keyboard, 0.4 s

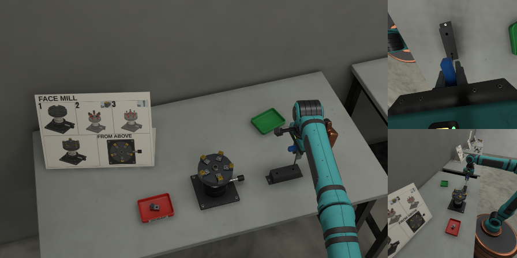R 348 1357 968, 0 100 0, -26 0 97, 15. Camera 2374, -1 78 62, 100 2 0

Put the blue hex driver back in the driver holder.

> a1 f14 s1 x15
